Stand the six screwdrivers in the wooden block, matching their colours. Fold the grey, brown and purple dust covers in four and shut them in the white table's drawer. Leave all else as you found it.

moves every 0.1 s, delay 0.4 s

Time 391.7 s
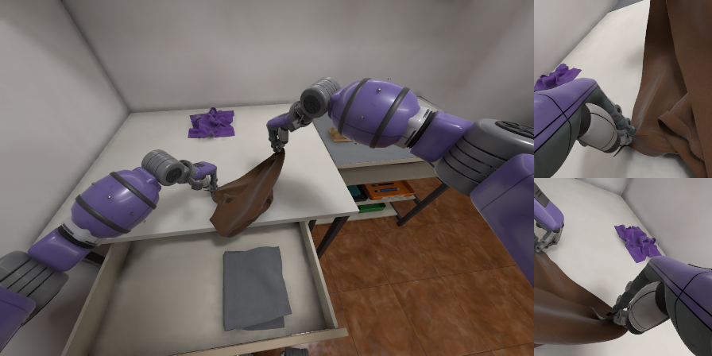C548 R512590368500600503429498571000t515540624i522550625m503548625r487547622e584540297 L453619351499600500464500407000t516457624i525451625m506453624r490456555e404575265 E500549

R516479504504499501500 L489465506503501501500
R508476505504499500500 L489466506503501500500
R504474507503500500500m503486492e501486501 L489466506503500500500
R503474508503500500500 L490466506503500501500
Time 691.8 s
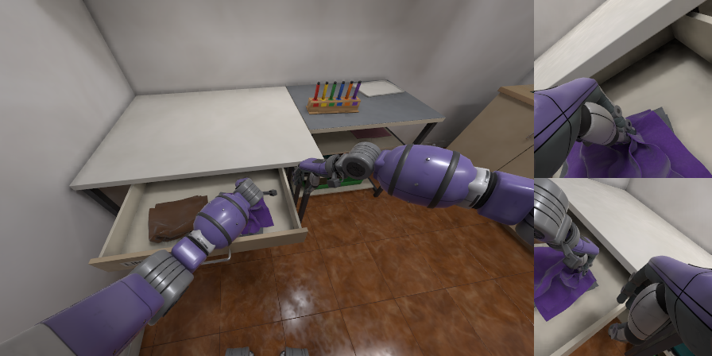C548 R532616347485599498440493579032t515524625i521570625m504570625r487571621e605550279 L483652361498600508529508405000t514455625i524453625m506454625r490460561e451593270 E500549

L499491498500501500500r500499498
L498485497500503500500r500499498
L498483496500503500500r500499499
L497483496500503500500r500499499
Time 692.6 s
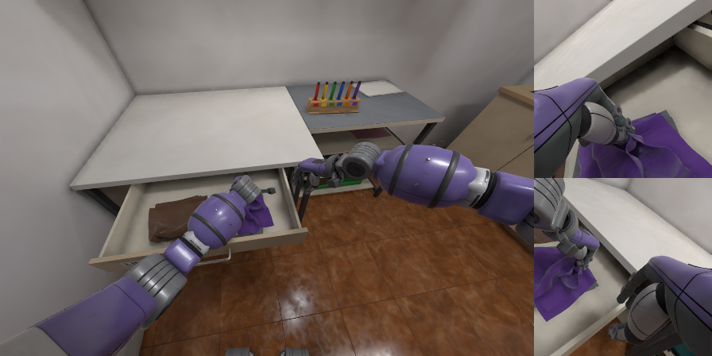C548 R532616347485599498440493579032t515524625i521570625m504570625r487571621e605550279 L482644359498600508525508404000t515454625i525452625m506454625r490458556e447594268 E500549

hold
L500500500
R498501501500501500500t500498500i500502500m500502500r500502500 L499498499500501500500
R493502504500502499500 L496495496500506500500
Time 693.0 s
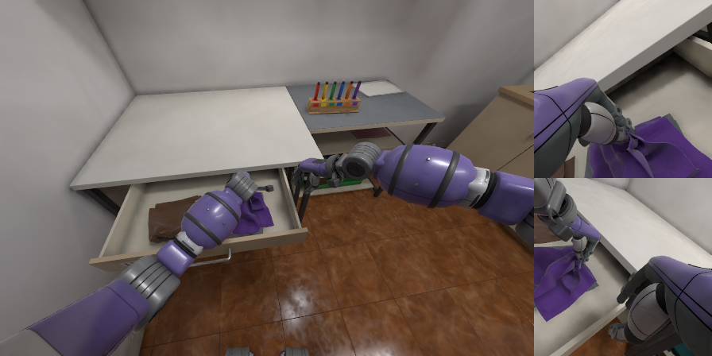C548 R532616347485599498440493579032t515524625i521570625m504570625r487571621e605550279 L481640358498600508523508403000t515454625i525452625m506454625r490457556e445594268 E500549

R488503506500502499500t500498500 L491492494499511500500
R483505509499503498500 L488489492499515500500
R481506510499503498500 L487487491499517500500
R479506511500503498500 L486486489499518500500
R480506511501504498500 L487486489499518500500e466488497
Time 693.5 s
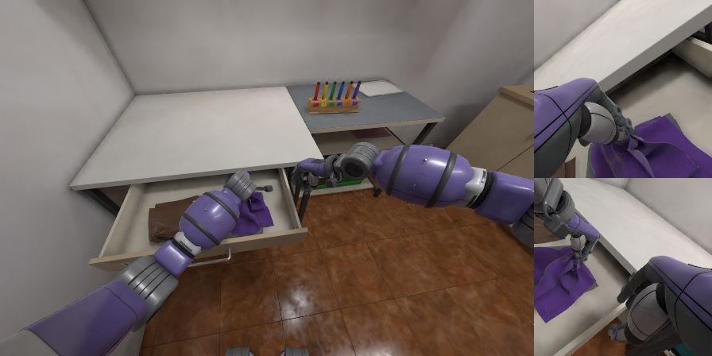C548 R529616348486599498441493580035t515522625i521572625m504572625r487572621e603551280 L480639357499600508517508402000t515454625i525452625m506454625r490457556e440594266 E500549

R480506510501504498500 L487486489498518500500
R480507510500504498500 L486486490498518500500
R481509509501505498500e480506510 L485488491499517500500
R481510508503505499500 L484489493499517500500t507456471
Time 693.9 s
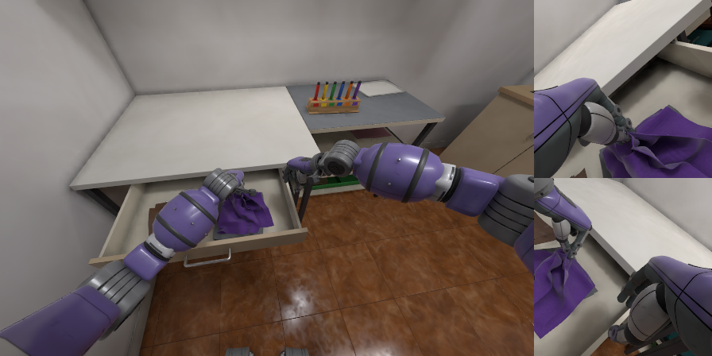C548 R521619352488599498444495583036t515522625i521572625m504572625r487573621e595555286 L475633353500600507491507401000t515453624i525452625m506454625r490457556e427591264 E500549

R481510507503505499500 L482492495498518500500
R481512506503506499500 L480495496498518500500
R481512506504506498500 L479496496498518500500
R481511507504505498500 L480495496498518501500
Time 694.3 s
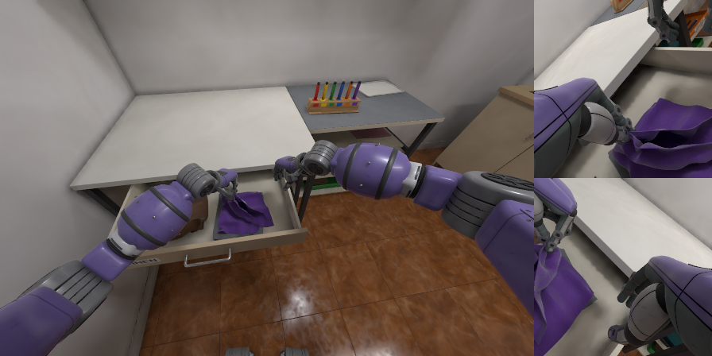C548 R513623357491600500450496587036t515522625i521572625m504572625r487573621e586558290 L468627349501600505465505406000t515453624i525452625m506454625r490457556e414584263 E500549

R481511507503505499500 L480494496498517501500
R482511506503505499500 L481495496499517500500
R485510505503505499500 L484496497499515500500
R487508504503504499500 L487496497499512501500
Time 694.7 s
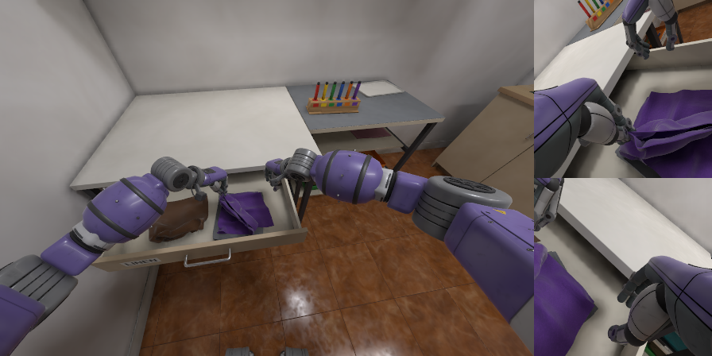C548 R504628360493600505458493590036t515522625i521572625m504572625r487573621e576564292 L460625347501600502441502419000t515453624i525452625m506454625r490457556e405577264 E500549

R491506503502502499500 L490497498499509501500
R494504502501502499500 L493498499499506500500
R497502501
hold
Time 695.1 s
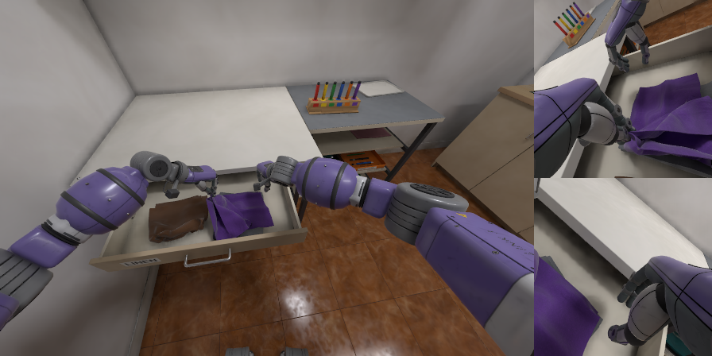C548 R497632362495599510464489593036t515522625i521572625m504572625r487573621e567568292 L452623345500600501423501436000t515453624i525452625m506454625r490457556e401572264 E500549

hold
hold
hold
hold
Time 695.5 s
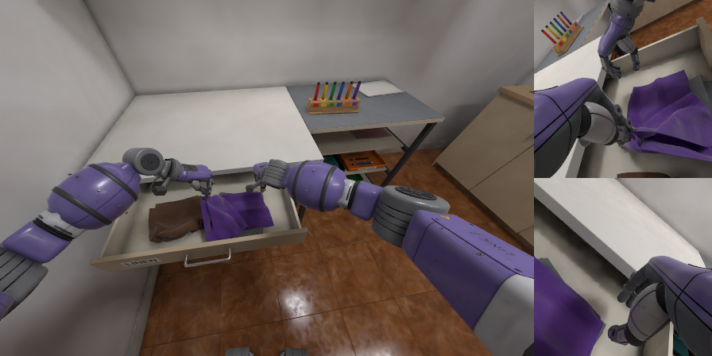C548 R495634363497599511467489594036t515522625i521572625m504572625r487573621e565569292 L450622344500600500419500442000t515453624i525452625m506454625r490457556e401571265 E500549

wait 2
R498503501t500505500i500495500m500495500r500495500
R495507502500502500500t501511498i500495499m500497499
R492511503499503500500t500503500i500499500m500498500r500499500
R490513504499504500500t501505499i500498500m500498500r500499500
R490513504500504500500t501515496i500491498m500495499
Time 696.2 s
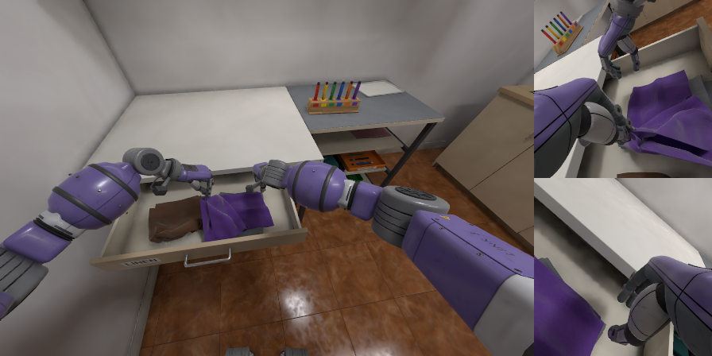C548 R495634363497599511467489594034t515522625i521571625m504572625r487572621e564570292 L450622344500600500419500441000t515453624i525452625m506454625r490457556e400571265 E500549

R491513504500504500500t500501500i500499500m500499500e480502501
R492514505499505500500t499494501e479501501
R493515506498505500500m500501501
R495516505497504500500t500494501
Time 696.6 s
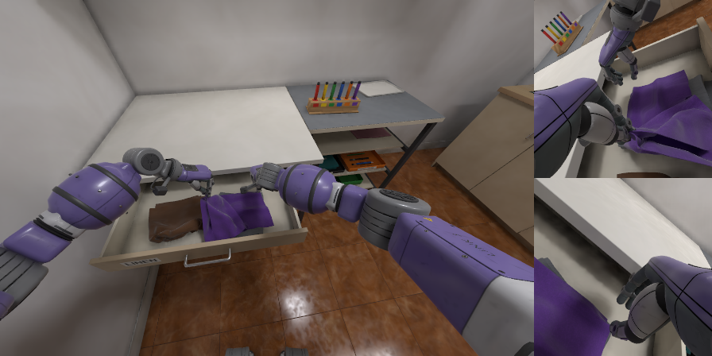C548 R491639365497599510472490595020t516532623i521566625m504567625r487569621e556572292 L450622344500600500419500441000t515453624i525452625m506454625r490457556e401571265 E500549

R497515505498503499500
R498514503499502499500
R499512502
R500510501
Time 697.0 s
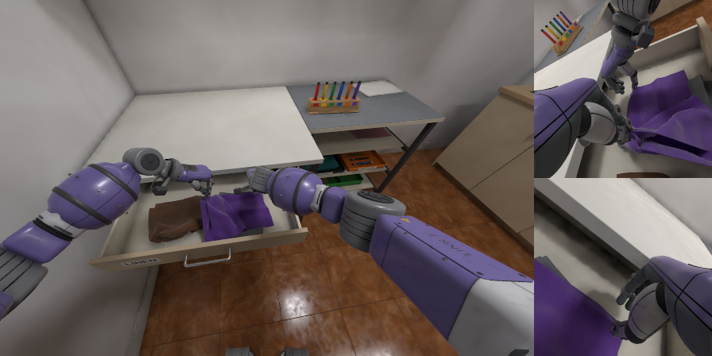C548 R488646367498600507478493597026t515527624i521568625m504567625r487568621e546572292 L450622344500600500419500441000t515453624i525452625m506454625r490457556e400571265 E500549

R500507500
hold
hold
hold
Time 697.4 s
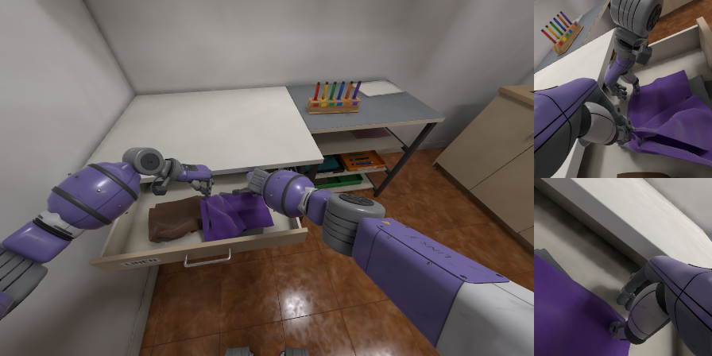C548 R487651368499600506480494598026t515526624i521568625m504567625r487568621e539573291 L450622344500600500419500441000t515453624i525452625m506454625r490457556e400571265 E500549

Rt500501500m500499500
R500501499t500505500i500496500m500495500r500495500
Rm500495500
R500501498t500505500i500496500m500494500r500495500
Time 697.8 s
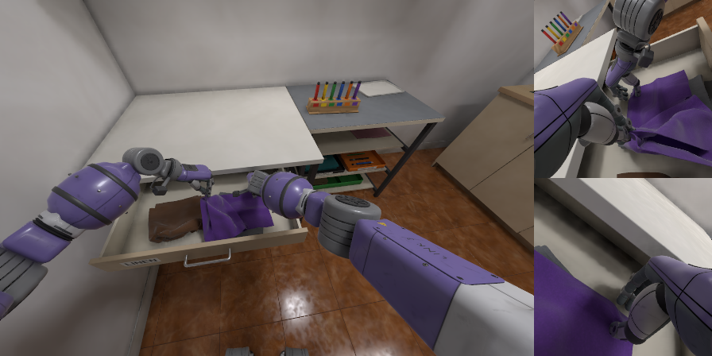C548 R487652368499600506480494598026t515526624i521568625m504567625r487568621e539573290 L450622344500600500419500441000t515453624i525452625m506454625r490457556e400571265 E500549

R501501498t500504500i500496500m500494500r500495500
R501501498t500504500i500496500m500494500r500495500
R500501498t500504500i500496500m500494500r500495500
Rt500504500i500495500m500494500r500495500
Rt500505500i500495500m500494500r500495500
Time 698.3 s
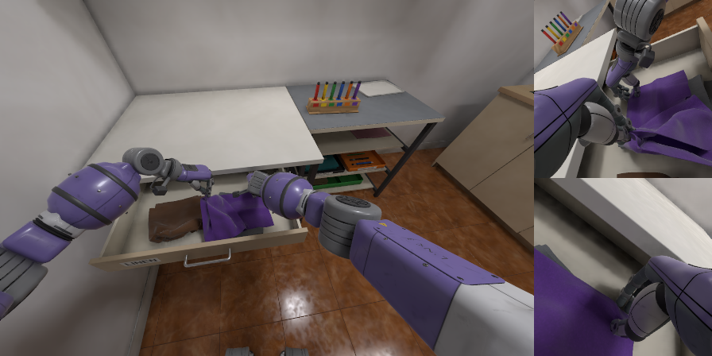C548 R487652367499600506480494598016t515531624i521564625m504561626r487563621e540574290 L450622344500600500419500441000t515453624i525452625m506454625r490457556e400571265 E500549

Rt500505500i500495500m500494500r500495500
Rt500506500i500495500m500494499r500495500
Rt500507500i500494500r500495500
Rt500508499i500494499r500495500
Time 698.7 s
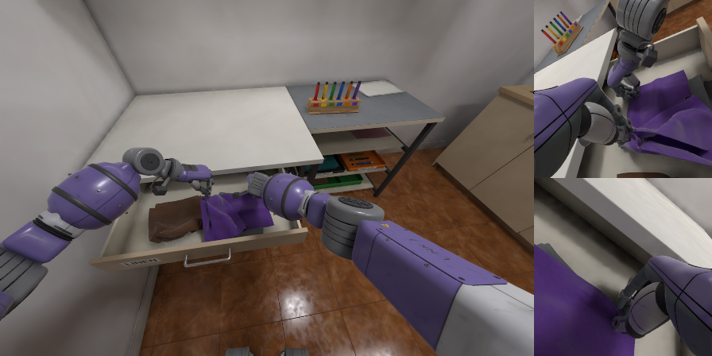C548 R487652367499600506480494598007t515535625i521559625m504554626r487556622e540574290 L450622344500600500419500441000t515453624i525452625m506454625r490457556e400571265 E500549

Rt500504499i500493499r500496500
R501500500t501515495i499492497m501495498
R502494498t503532485i498482492m501490494
R502488495t506546473i497474486m502485491
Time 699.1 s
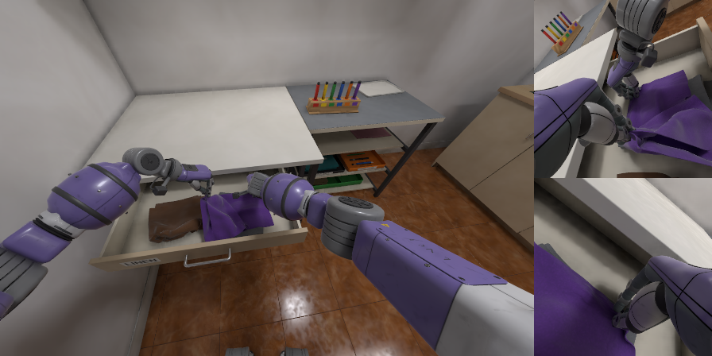C548 R487652367499600506480494598000t515537626i521554626m504550626r487550622e540574290 L450622344500600500419500441000t515453624i525452625m506454625r490457556e400571265 E500549

R502485495t506547470i497473485m502484491
R501484495i495474485m503486492
R501484495i496473485
R502486495499500500500m502485491
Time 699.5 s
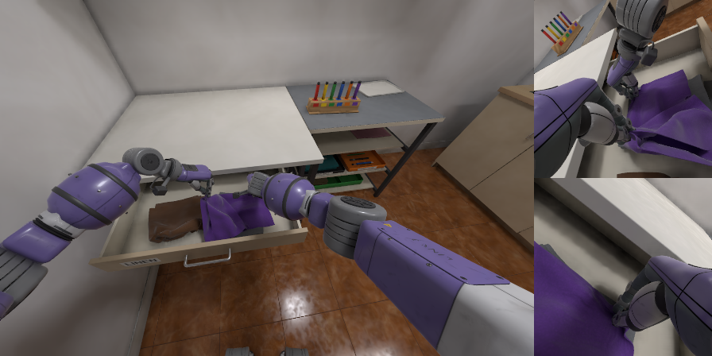C548 R488650366499600506480494598000t516541625i523551626m503548626r487547622e545574291 L450622344500600500419500441000t515453624i525452625m506454625r490457556e400571265 E500549

R501492497
hold
hold
hold
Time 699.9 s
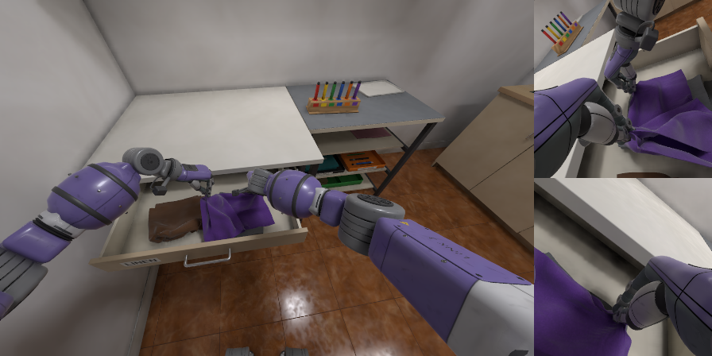C548 R488643363499600506480494598000t516543624i521552626m504548626r487547622e551573291 L450622344500600500419500441000t515453624i525452625m506454625r490457556e400571265 E500549

hold
R502491498e508495503 L498493499500501500500
R504481496501500500500e515492505 L496486498500502500500
R506473495 L494480498500503500500
R507468494500499500500 L494476498500503500500
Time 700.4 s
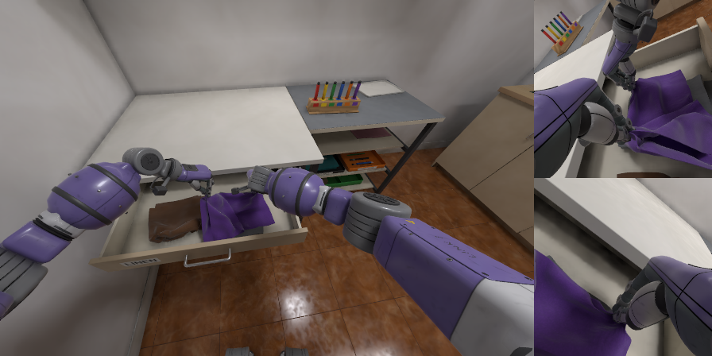C548 R488642363499600505480494598000t516543624i522552626m503548626r487547622e551573292 L450622344500600500419500441000t515453624i525452625m506454625r490457556e400571265 E500549

R507465494 L493474497500503500500
R507464494501499500500 L493474497500504500500
R506466493501499500500e519486504 L493474498500504500500
R506465494 L493475498500503500500
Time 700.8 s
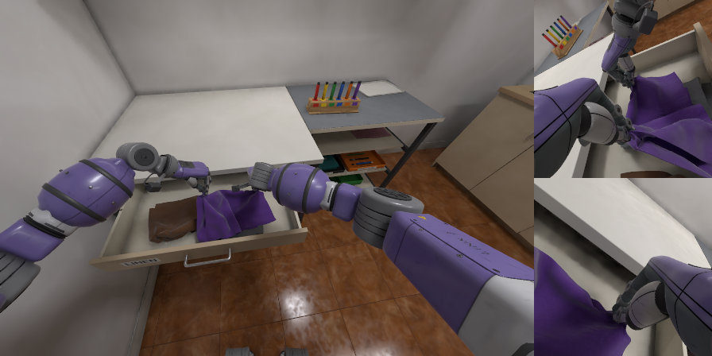C548 R490633361499600506480493598000t516543624i522552626m503548626r487547622e559569293 L448615344500600500417500444000t515453624i525452625m506454625r490457556e398568265 E500549

R506465494500499500500 L493474498500503500500
R506465495 L493474498500503500500
R506465495500499500500 L493475498500502500500
R506464495e512483504 L493474499499502500500
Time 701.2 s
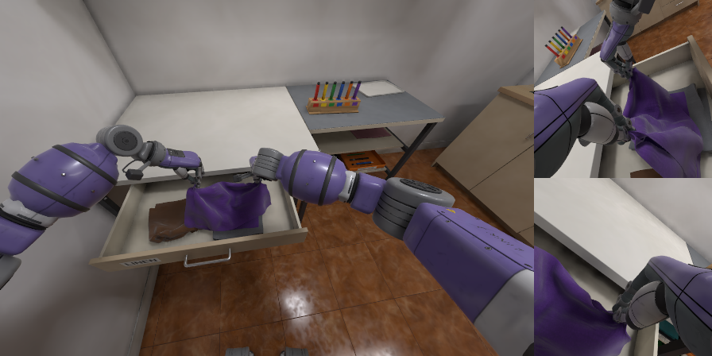C548 R493618358499600508478492597000t516543624i522552626m503548626r487547622e567563295 L445604343500600500414500449000t515453624i525452625m506454625r490457556e395563265 E500549

R506465495501500500500e511482504 L493474499499503500500
R505465495 L493475499500503500500
R505465495 L493475499500502500500t500506501i500496501m500496500r500501501
R505465495500499500500 L493475499500502500500r500502505
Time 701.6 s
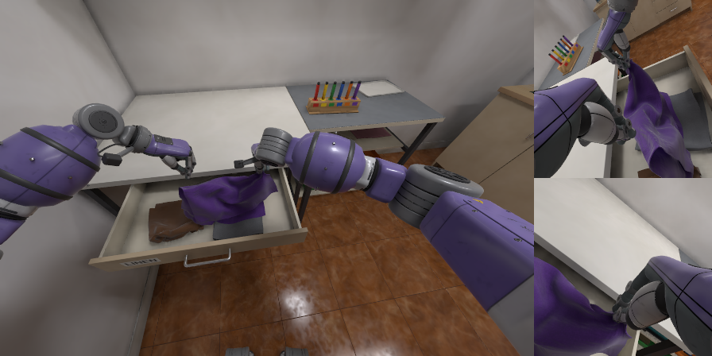C548 R496602356498600508477492597000t516543624i522552626m503548626r487547622e573557297 L442593342500600500412500452000t515451624i524454624m506453625r490457556e393558266 E500549

R506465495 L493474499500502500500r500502507
R506466495 L494475499500502500500t502485492i497508496m500508495r500501503
R505469495500499501500e506483503 L495478499500502500500t503479489i496511495m499511494r500499497
R504475496e505485502 L495482500t503483491i497509496m498509495r500500497e499490504
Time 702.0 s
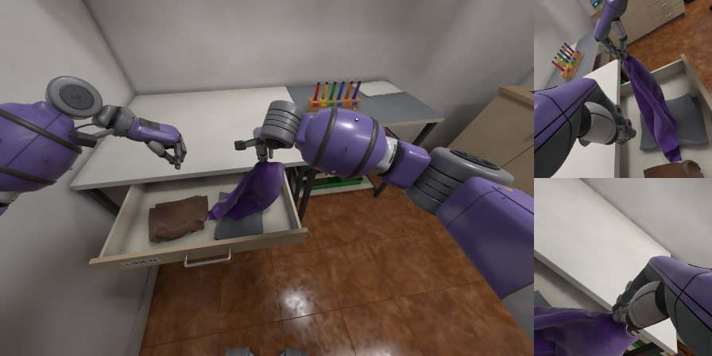C548 R499586354498600509477491597000t516543624i522552626m503548626r487547622e576550298 L439581341500600500411500455000t515452624i524451625m506451625r490457557e392554268 E500549

R503480497500500500500e503489501 L496485500500501500500t502489494i498506498m499506497r500499497
R502486498 L497490500500501500500t502498498i500502500m502501500r500499497
R501493499 L499496500t501505501i500499501m503497502
Li500499500m501498501r500499499
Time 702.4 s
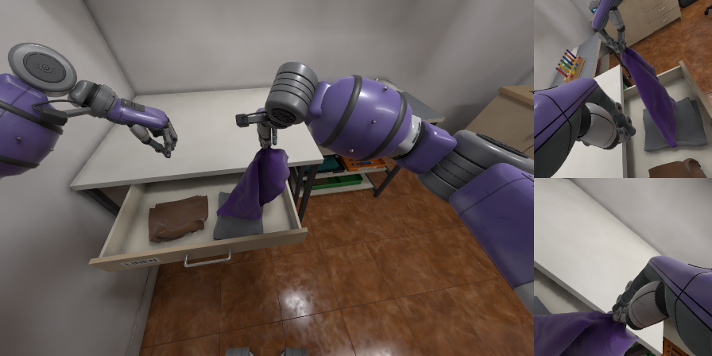C548 R501572351497600509475490596000t516543624i522552626m503548626r487547622e579543299 L436571341500600501409500458000t514450622i524451625m504451624r490458559e391550269 E500549

L500500500t499503500r500500502
Lt499503500m500498501r500501503
Li501498501r500501503
Lm500497502r500501502
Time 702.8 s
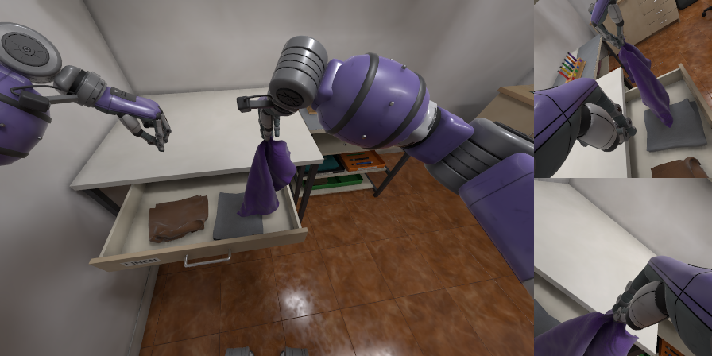C548 R502567351498600510476490596000t516543624i522552626m503548626r487547622e579542299 L435567341500600501409500459000t515452622i525450626m505452624r490457556e391549270 E500549

Lt499503500
Lt498503500i501498501m499497502
Lr500500501
Li501499500
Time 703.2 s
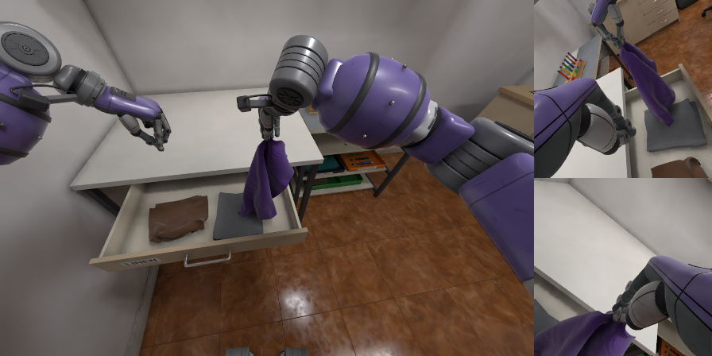C548 R502567351498600509476490597000t516543624i522552626m503548626r487547622e579542299 L435567341500600501409500459000t515453621i525451625m505452624r490458559e391549270 E500549

hold
Lm500497501
hold
hold
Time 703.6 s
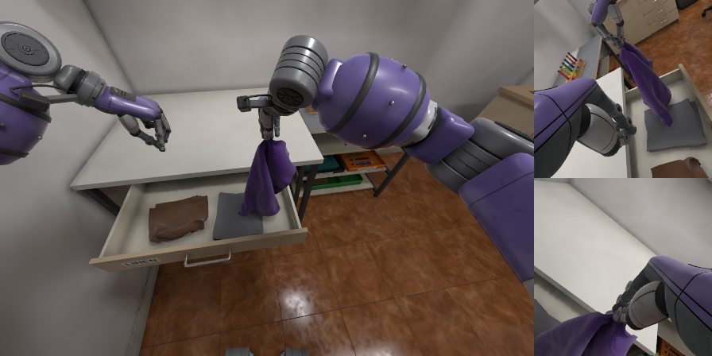C548 R502567351498600509476490597000t516543624i522552626m503548626r487547622e579542299 L435567341500600501409500459000t515453620i526448626m504452625r490459560e391549270 E500549

Lm500499500
Li499501500
Li498502500
hold
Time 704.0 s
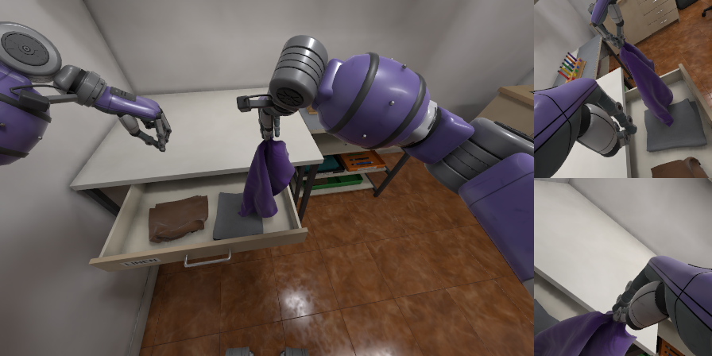C548 R502567351498600509476490597000t516543624i522552626m503548626r487547622e579542299 L435567341500600501409500459000t515454620i527448626m504450626r490459560e391549270 E500549

hold
hold
hold
Lt499500501
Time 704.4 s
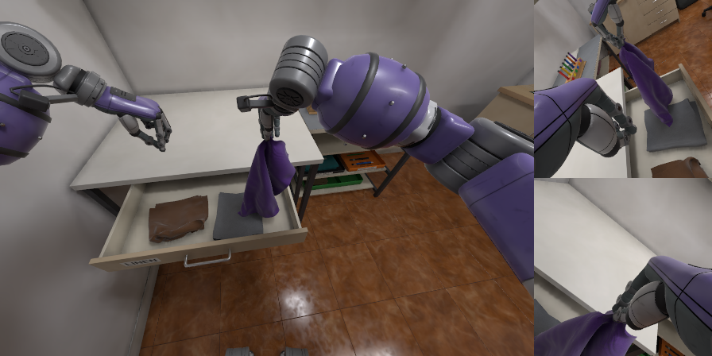C548 R502567351498600509476490596000t516543624i522552626m503548626r487547622e579542299 L435567341500600501409500459000t515454621i526449626m504450625r490459560e391549270 E500549

Li499501500
hold
Lm500501500
hold
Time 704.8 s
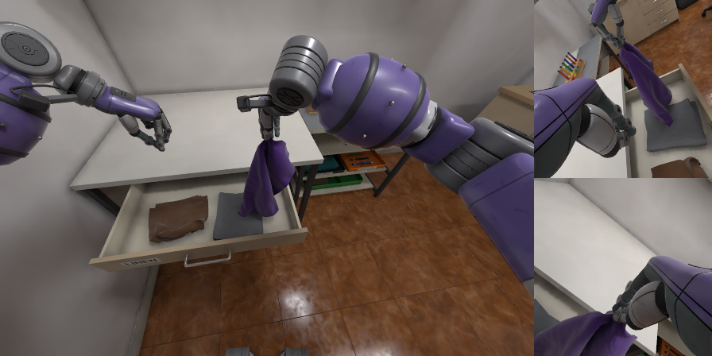C548 R502567351498600509476490597000t516543624i522552626m503548626r487547622e579542299 L435567341500600501409500459000t514455621i525450626m504449625r490459560e391549270 E500549

hold
hold
hold
hold
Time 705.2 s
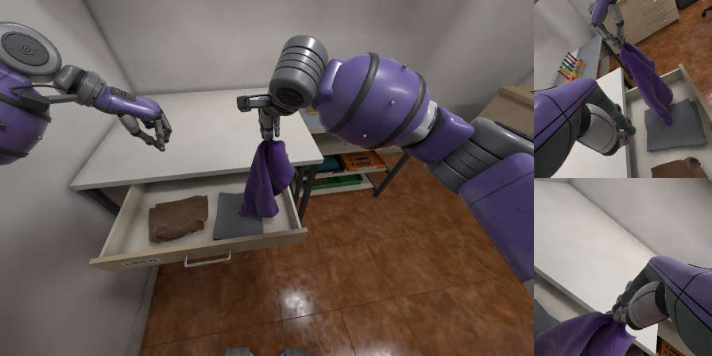C548 R502567351498600509476490597000t516543624i522552626m503548626r487547622e579542299 L435567341500600501409500459000t514454621i525449626m504449626r490459560e391549270 E500549

hold
hold
Li499502499
hold
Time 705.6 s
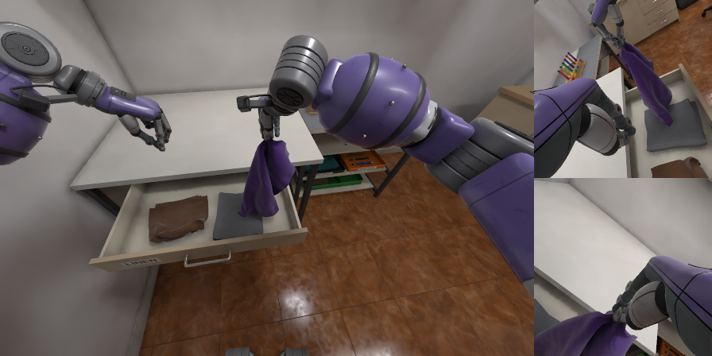C548 R502567351498600509476490597000t516543624i522552626m503548626r487547622e579542299 L435567341500600501409500459000t514454621i525449626m504449626r490459560e391549270 E500549

hold
hold
hold
hold
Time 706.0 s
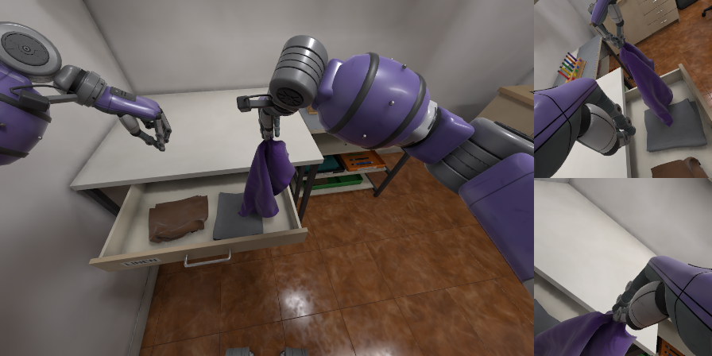C548 R502567351498600509476490597000t516543624i522552626m503548626r487547622e579542299 L435567341500600501409500459000t514454621i524449626m504449626r490459560e391549270 E500549

hold
R502490502503500501500 L493500499500497499500
R504480503505500501500 L485500498501493499500t499505501i500498500m500497500r500500501
R505471504507500502500 L477499497502489498500t498519503i502487502m501485502r500501503
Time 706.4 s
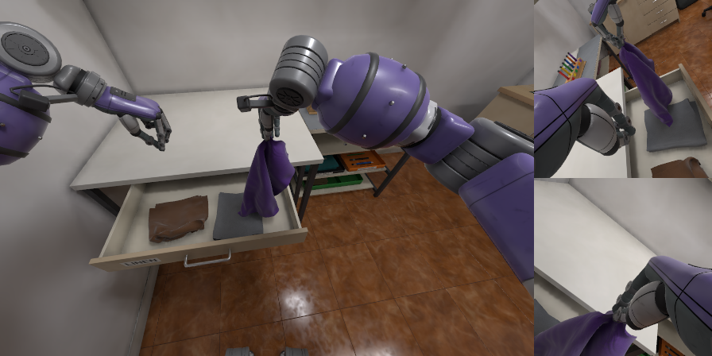C548 R502567351498600509476490597000t516543624i522552626m503548626r487547622e579542299 L435567341500600501409500459000t514454621i524449626m504449626r490459560e391549270 E500549

R506467505508500502500 L473500497503487497500t498531502i502477501m499474502r500501505
R510466508509499502500 L472500497503487497500t500528501i500476500m501475500
R515470512508499502500e513488496 L472500497503487497500i499483498m501484498
R520474517507500502500e515489494 L471500497503486497500i498492499r500500501
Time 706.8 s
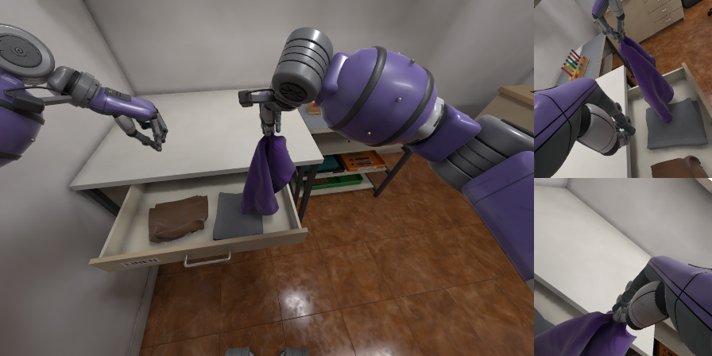C548 R503562352497599514476485596000t516543624i522552626m503548626r487547622e580539299 L431567340501600502412502453000t514456622i524448626m504448626r490459561e388548265 E500549

R524480519506500502500 L472500497502486497500t501502500m501498499
R525481521506500502500 L471500497502486497500t501500500
R525482521506500502500 L472501497503486497500
R525481521506500502500 L472500497503487498500
